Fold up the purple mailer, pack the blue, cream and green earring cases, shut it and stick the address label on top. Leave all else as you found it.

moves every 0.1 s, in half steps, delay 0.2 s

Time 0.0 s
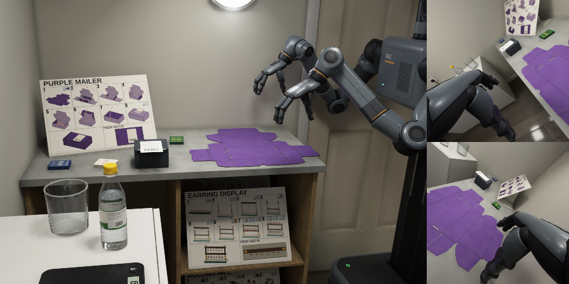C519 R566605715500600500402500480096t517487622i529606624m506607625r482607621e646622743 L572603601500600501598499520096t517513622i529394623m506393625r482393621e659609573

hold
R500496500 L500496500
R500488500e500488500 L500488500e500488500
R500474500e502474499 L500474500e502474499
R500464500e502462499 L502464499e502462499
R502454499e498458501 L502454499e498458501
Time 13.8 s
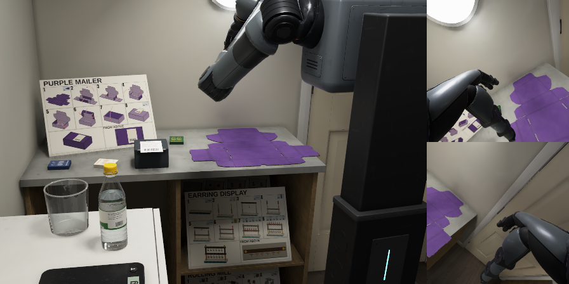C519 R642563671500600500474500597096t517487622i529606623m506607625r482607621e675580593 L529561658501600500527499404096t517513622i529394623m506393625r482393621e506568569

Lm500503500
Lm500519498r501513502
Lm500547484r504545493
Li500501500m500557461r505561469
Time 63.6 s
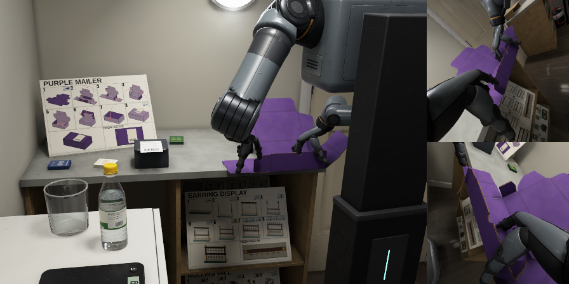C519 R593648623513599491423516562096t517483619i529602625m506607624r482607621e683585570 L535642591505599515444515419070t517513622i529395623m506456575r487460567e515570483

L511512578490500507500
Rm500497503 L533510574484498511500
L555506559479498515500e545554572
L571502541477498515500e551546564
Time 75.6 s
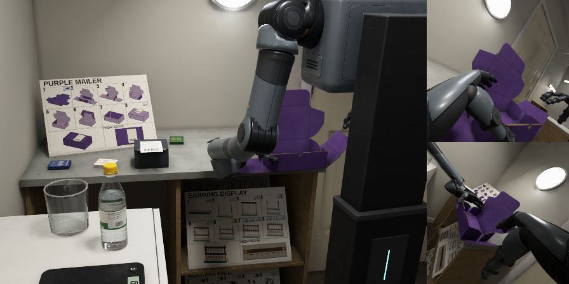C519 R641625629459589521419454535090t517495624i528600625m506602625r483601621e711559540 L558635620596514523517537409096t516519618i530387620m506386621r481387617e533591518

R503560537498464507500t499500500i500501500m500499500r500498500 Lt500500501
R476548524500472506500t500507501i500497501m500497500r500497500
R466532512499480504500t500500499i500499500m500498500r500499500
R472518504501488502500t500502500i500499500m500499500r500498500 Lt500498500
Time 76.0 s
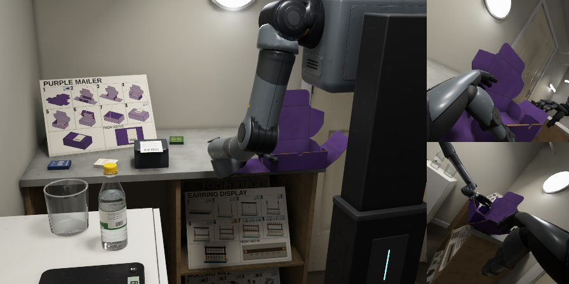C519 R647638637450586508415449514088t517496624i528600625m506600625r483599621e705570557 L558635621596514524517537409096t517520618i530387620m506386621r481387617e533591518

R486508502t500510501i500495501m500496501 Lt500497500
R496502501500500500500t500498499i500499499m500499500
Rt500504500i500499500m500498500
Rt500509500i500497500m500497500
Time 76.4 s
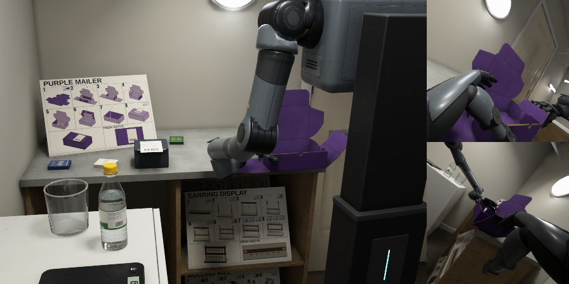C519 R642641638448585505415447508077t517503625i528595626m506597625r483597621e702573561 L558635620596514524517537409096t517519618i530387620m506386621r481386617e533591518

Rt500496500i500501500m500501500
R497500503501498502500t500493499i500501499m500501500
R488496508500496506500
R474490510498492509500t500497499i500500499m500499500r500498500
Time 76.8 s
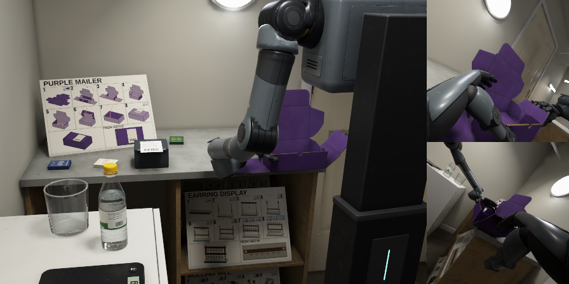C519 R642641638447585505415447508074t517504625i528594626m506595625r483597621e702573561 L558635620596514523517537409096t517519618i530387620m506386621r481386617e533591518

R459482508498486509500t500503500i500499500 Lt500500501
R443470507502480506500t500507501i500497501m500497500r500497500
R432460502501476498500t500508501i500496501m500497500 Lt500500501
R424460496500476492500t500505501r500497500 Lt500498501i500502501m500501501r500505503
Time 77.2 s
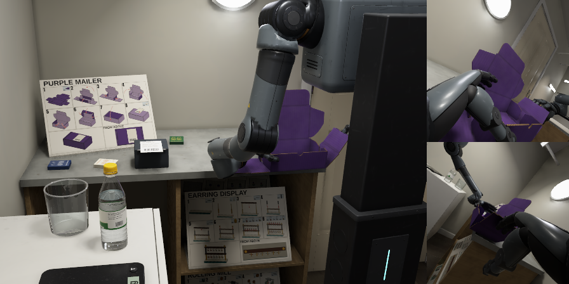C519 R635638639442581500419442501079t517499624i528595625m506595625r483595621e699575566 L558635621596514523517537409096t517520618i530387620m506386621r481386617e533591518

R420476493499478496500t500504500i500497500m500498500r500498500e487502539 Lt500494502i500504502m500502501r501507504
R422494490499480504500t500502500i500499500r500497500e474510537 Lt500491503i500505502m500503501
R432504489498486509500t500503500i500499500m500499500 L499510502t500493502
R445508491498490507500t500501500i500499500m500498500r500496500 Lt500494502m500502501
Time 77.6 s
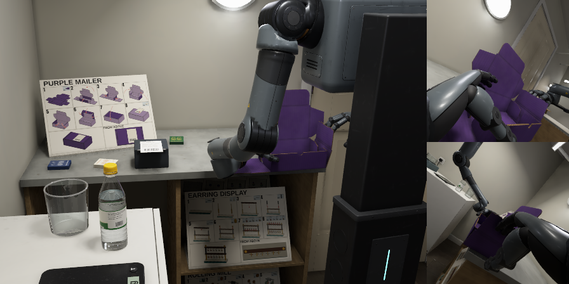C519 R618631638445583490418444486068t517506625i528591625m506592625r483592621e696575575 L558635620596514523517537409096t517518619i530390621m506387622r482388619e533591518

R463508494499496504500t500503500i500499500 L500510500
R474508495t500501500m500499500r500496500 Li500501500m500501500r500504501
R480510496t500503500i500499500m500499500r500497500 Lt500497501r500505501
R478514496499500496500t500501500m500499500r500497500 Lt500499500i500499500
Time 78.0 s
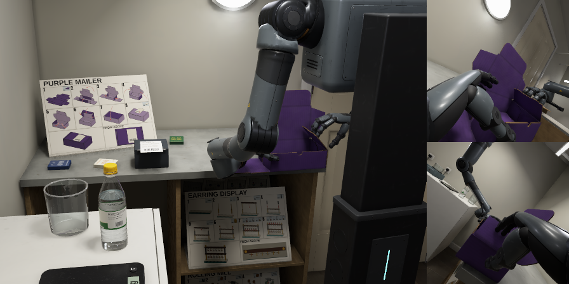C519 R608632635442580486422440482063t517509625i527588626m506589625r484588621e691578577 L558635620596514523517537409096t517514620i529392622m506389623r482390620e533591518

R470518497502500487500t500503499i500499499m500499500 Lt500501500
R465518496507500475500t500501499r500498500 Lt500502499m500499500
R474518495509500468500t500503499i500497499m500498500r500497500 Lt500502500i500499500
R485518498508500464500t500503500i500496500m500496500r500495500 Lt500501500
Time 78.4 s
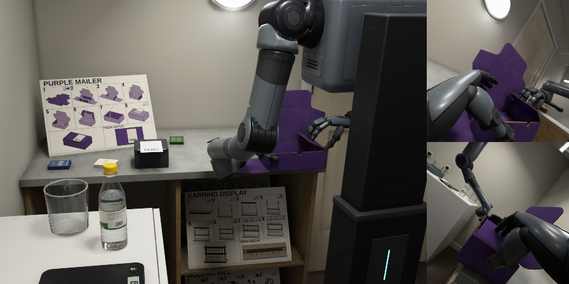C519 R603635634447584487418446481059t517511624i527587625m506587624r484585621e690579578 L558635621596514523517537409096t517514620i529392622m506390622r482391620e533591518

R491520498508500464500t500506500i500495500m500495500
R494522502509500466500t500504500r500496500
R497524503507500469500t500504500i500497500m500495500r500496500
R499522502506500473500t500504499i500496500m500495500r500496500
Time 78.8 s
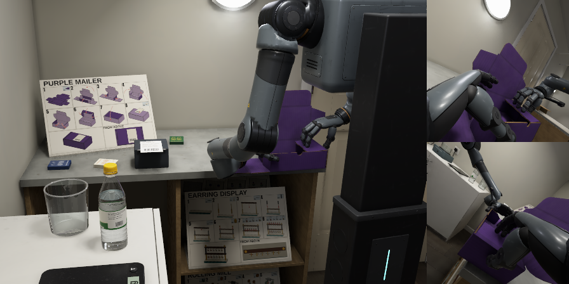C519 R600639634471595493407470479053t517514624i527583625m506584624r484581621e691576582 L558635621596514524517537409096t517516620i529391622m506389622r482391620e533591518

R501520502506500479500t500504499
R503518503506500484500t500504499i500496500m500496500r500497500
R503518503504500484500t500504500i500496500m500496500r500496500
R503516503503500482500t500504500m500496500
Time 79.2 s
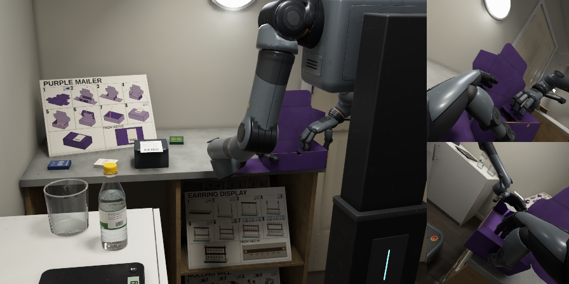C519 R601644634489599498403489477044t517518623i526579625m506580624r485577621e690576585 L558635621596514524517537409096t517516620i529391622m506389622r482391620e533591518

R503512503505500482500i500497500m500497500r500496500
R503510503505500482500t500503500i500497500m500497500r500499500
R503508503502500487500i500497500r500499500
R501506502502500491500t500503500i500496500m500497500r500499500
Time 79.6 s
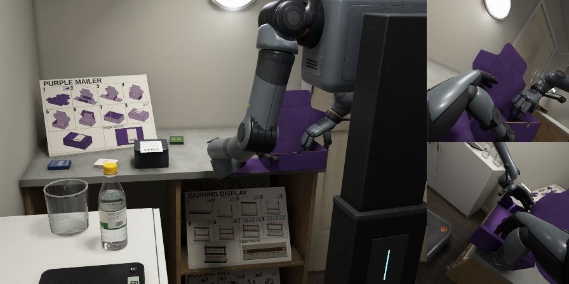C519 R602646634502600501403502477037t517522623i526576625m506576624r485573621e689576587 L558635621596514524517537409096t517516620i529391622m506389622r482391620e533591518

Rt500503500m500497500
Rt500503500i500496500m500497500
Rt500503500m500497500r500499500
Rt500503499i500496499
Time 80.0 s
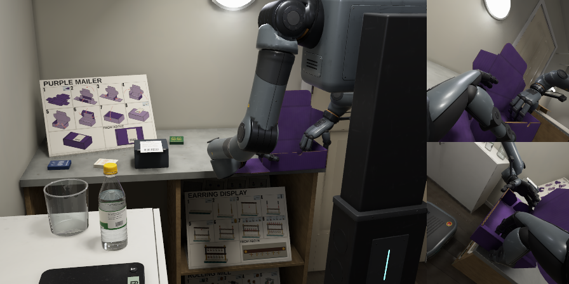C519 R602647634507600502403507478031t518525623i526573625m506573624r485572621e688576588 L558635621596514524517537409096t517516620i529391622m506389622r482391620e533591518

Rt500505499i500496499m500496499r500499500
Rt500505499i500495499r500499500
Rr500499500
Rr500499500
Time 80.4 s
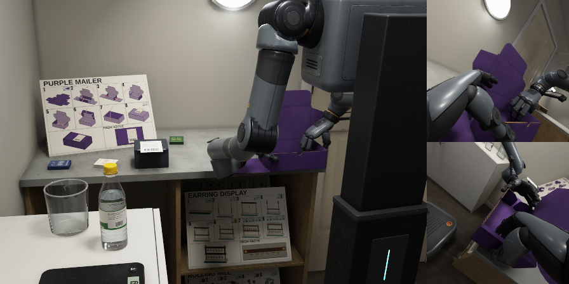C519 R602647634507600502403507478027t517527623i526571624m506571624r485571621e688576587 L558635621596514524517537409096t517516620i529391622m506389622r482391620e533591518

Rt500505499m500498500r500499500
Rt501509498i500495499m500497500r500498500
Rt501511498i500494499m500496500 L501510502t500501499i500499499r500501500
R501502502499500502500t501512497i500494499m500496499r500498499 L499510502t500502499i500498499m500498499r500498499
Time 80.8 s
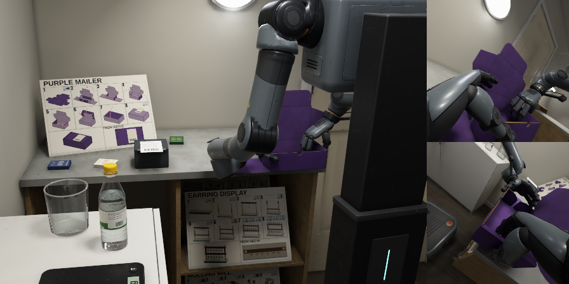C519 R602647634507600502403507478025t517527623i526569624m506569624r485570621e688576587 L558635621596514524517537409096t517516620i529391622m506389622r482391620e533591518

R501502502498500507500t501513497i500493499m500495499r500498499 Lt500503499i500497499r500496498
R501502504498500507500t501514496i499492498 Lt500502499i500498499m500498499r500496498
R501500504498500507500t502515496m500494498 Lr500497499
R501500504498500509500t502515496i499491498m500494498 L499508502
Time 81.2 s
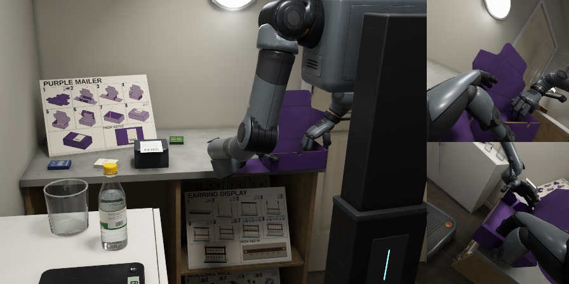C519 R603647634504600501403504478021t517530623i525568624m506568624r486567620e689576587 L558635621596514524517537409096t517519619i530388621m506388622r482388618e533591518

R499502502498500509500t502516495i499490498m500494498r500499500
R501502502497500509500t502517495m500493498
R501502502496500507500t502518494i499489497
R501502502498500507500t502519494i499488497m500492498r500499500 Lr500502501
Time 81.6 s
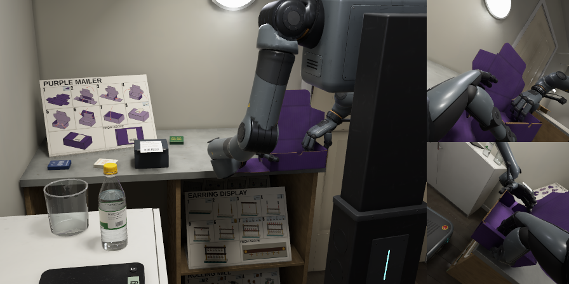C519 R603647634498600500403498478019t517531622i525567625m506567624r486566620e690576586 L558635621596514524517537409096t517519618i530388620m506387621r481385617e533591518

R501500502498500509500t502519493i499487496
R501500504497500509500 Lr500503501
R501502504497500509500t503521493i499486496m500491497r500498500
R499502502498500509500t503521493i499486496
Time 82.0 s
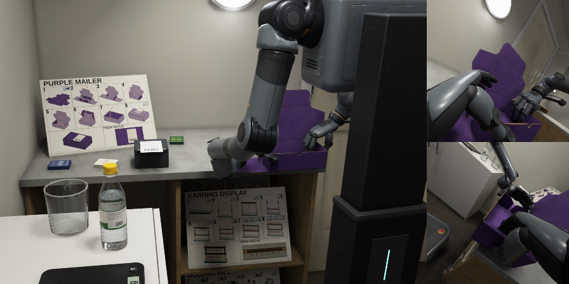C519 R603647634492600498403492478016t517533622i525566625m506566625r486566620e691576585 L558635621596514524517537409096t517519618i530388620m506387621r481385617e533591518

R498500501498500509500t503522492m500491496r500498500 Lr500503501
R498500501498500509500t503522491i499486495m500491496r500498500 Lr500504502
R499498502497500509500t503521491i499486495m500492497r500498500 Lt500499500
R499498502496500507500t503520492i499487495m500493498r500498500
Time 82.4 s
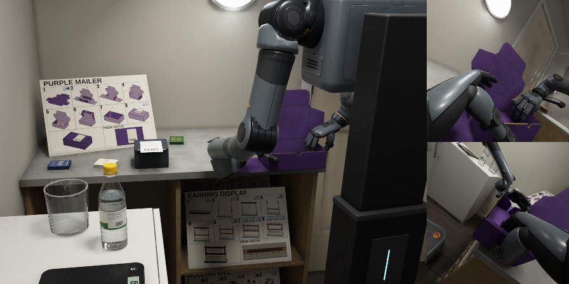C519 R604647635485599497404485478006t517539621i525561624m506561623r486564620e691576584 L558635621596514523517537409096t517519618i530388620m506387621r481385617e533591519

R499500502498500507500t503520491i499486494m500492497r500498500 Lr500504502
R498500501498500507500t503522490i499485494m500491496r500497499
R498500501498500507500i499484494 Lr500505502
Rt504522490m500490496
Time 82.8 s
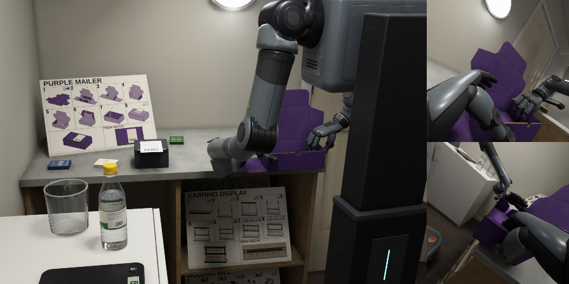C519 R604647635480598495405479478004t517540621i525560624m506560624r486562620e691576583 L558635621596514523517537409096t517519618i530388620m506387621r481386617e533591519

R498500501499500502500
hold
hold
R496506501502500487500 Lt500500501
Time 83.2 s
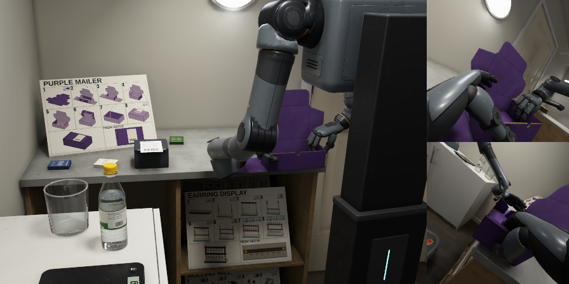C519 R604647635477597495405476479003t517540621i525560624m506560624r486561620e691576583 L558635621596514524517537409096t517519618i530388620m506387621r481387618e533591519

R494512500506500473500
R494514500509500468500 Lt500500501
R494520500509500466500
R496524499506500471500
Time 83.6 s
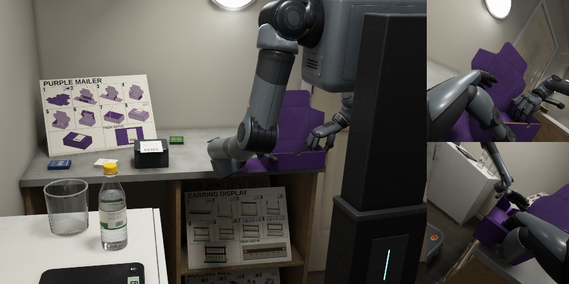C519 R604647635489599498403489478003t517540621i525560624m506559623r486560620e691575585 L558635621596514523517537409096t517520619i530388620m506387621r481387618e533591519

R498526501504500478500t503524488m500493497r500499500
R501526502500500487500 Lr500503501
Lt500498500
R502524501499500496500
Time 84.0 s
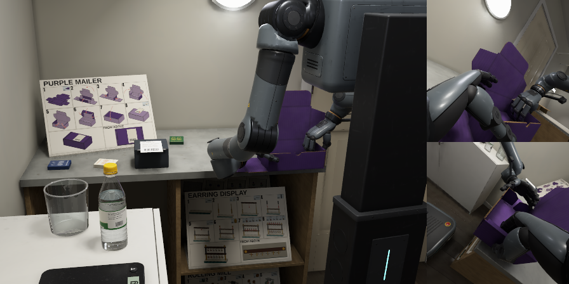C519 R603648635507600502403507478003t517538621i525558623m506558622r486559619e688576588 L558635620596514523517537409096t517520619i530388620m506387621r481388618e533591519

hold
Lt500501499
hold
R502522501t502516494i499492497m500496499 Lr500502500
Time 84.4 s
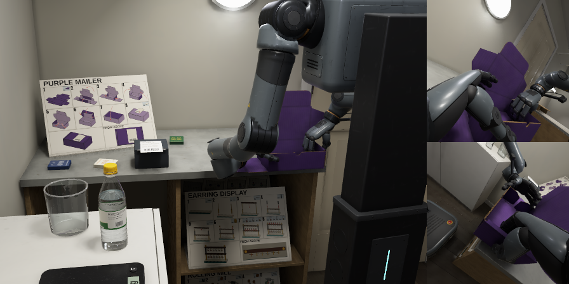C519 R603648635508600503403508478003t517538621i525558623m506558622r486559619e688576588 L558635621596514523517537409096t517518619i530388620m506387621r481388618e533591519

R501512502t500503499i500498500m500499500
R499506502498500499500t500499500i500501500m500501500r500501500
Rt500499500i500502500m500502500r500502500 Lr500501501
R496506501t500499500i500502500m500503500r500503500
R494504500501500502500t500499500i500503500m500503500r500503500
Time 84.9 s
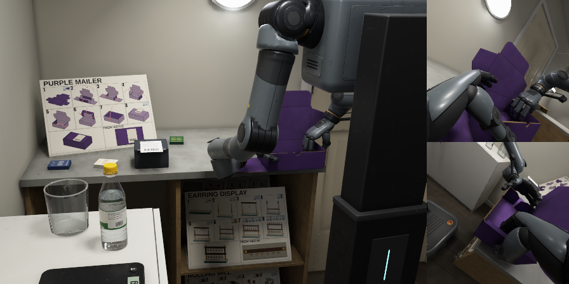C519 R603648635508600502403508478007t517535622i525559623m506559622r486560619e688576588 L558636621596514523517537409096t517519618i530388620m506387621r482389618e533591518

R494502500t500492501i501508501m500508501r499508501 Lr500500501
R494500500499502502500t500483501i501515501m500514502r499514501
R492500502t500475500i502519501m500519501r499515501 Li500499500r500500499
R494502502t500476500i502520501m500520501r498518501 Lr500501500
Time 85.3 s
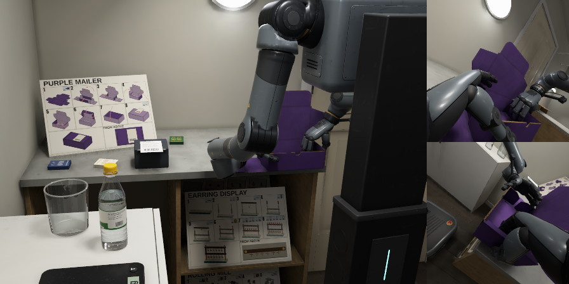C519 R602648634507600502403507478018t517530622i525565624m506565623r486565620e688576588 L558635621596514524517537409096t517519618i530388620m506387621r481387618e533591518

R496502501t500480500i502520500m500519500r499517501
R496500501501500502500m500514500r499516500
R494500502
R494500500499500502500i500502500
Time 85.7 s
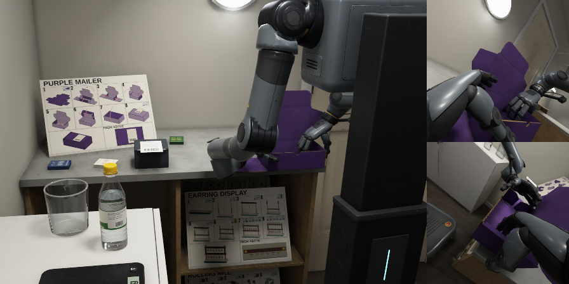C519 R601648634507600501403507479069t517503623i527590625m506588624r484587621e687576588 L558636621596514524517537409096t517519618i530387620m506387621r481387617e533591518

R494500500
R494502502
R494502502 Lr500501500
R494500502499502502500
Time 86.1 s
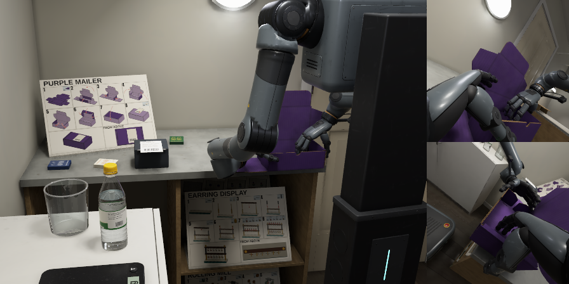C519 R600648634505600501402505479078t517499623i528594625m506594624r483594621e687577588 L558636621596514524517537409096t517519618i530387620m506387621r481387618e533591518

R494500502 Lr500500499
R494502500
R494500500
R494500502501500502500 Lr500500501
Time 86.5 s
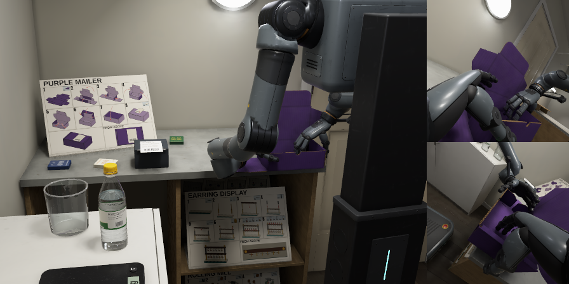C519 R599648634504600501402504479078t517499623i528594625m506594624r483594621e686577588 L558636621596514524517537409096t517519618i530387620m506387621r481387617e533591518

R494500502
R496502501
R496502501498500501500 Lr500502501
R494500500499500502500
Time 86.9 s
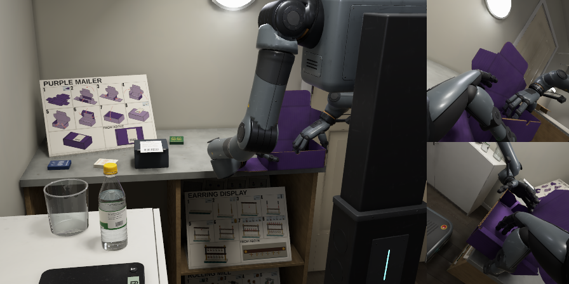C519 R597648634503600501402503479078t517499623i528594625m506594624r483594621e686577588 L558636621596514524517537408096t517519618i530387620m506387621r481385617e533591518

R494502502 Lr500502501
R496510501 Lr500502501
R498518501 L500504500
R501520502 L498498501r500502501
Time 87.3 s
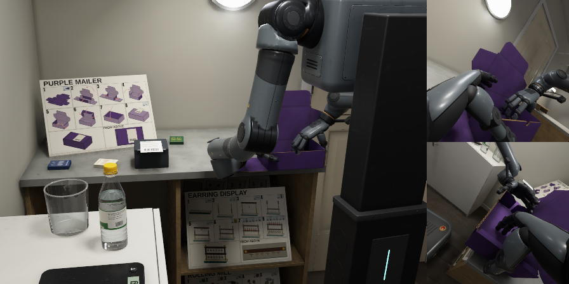C519 R596648634502600500402502479078t517499623i528594625m506594624r483594621e685578588 L558636621596514524517537409096t517519618i530387620m506387621r481386617e533591518

R501518502 L496490501496502499500
R501518502t500500501m500501501 L496482499
R501518502 L496478499r500499500
R502518501t500501501 L495480504r500499499
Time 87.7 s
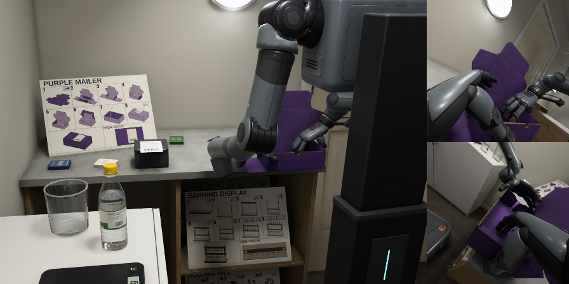C519 R596650634500600500402501479078t517499623i528594625m506593623r483594621e684578588 L557634621596515523516535408096t517519618i530387620m506387621r481388618e532590517

Rm500502502 L495486506499502498500r500499499
Rt501503500 L497494503
hold
Rt501503500m500502502
